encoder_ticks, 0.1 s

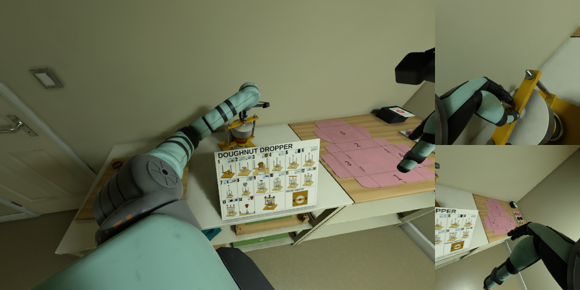R joints 137 46 -92 107 -110 92 -117, 405 10 482, 0 0 -100, 100 0 0, 81, tips 13 -10 103, 18 89 104, 3 90 105. L joints 40 53 -10 83 61 -118 102, 550 495 235, 2 0 -100, -53 -85 -1, 18, tips 12 -23 104, 17 -54 105, 3 -55 105. Torso joints 321. Base. Head 52 41. Camera 72 68 655, 42 59 -69, 79 -61 -4
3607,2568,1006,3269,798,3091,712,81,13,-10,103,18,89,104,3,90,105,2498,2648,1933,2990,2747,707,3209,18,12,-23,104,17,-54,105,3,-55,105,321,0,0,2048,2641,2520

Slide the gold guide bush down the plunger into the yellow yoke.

3607,2567,1006,3268,798,3091,712,81,13,-10,103,18,89,104,3,90,105,2498,2648,1933,2989,2747,707,3208,4,12,-28,103,17,-51,104,3,-54,105,321,0,0,2048,2641,2519
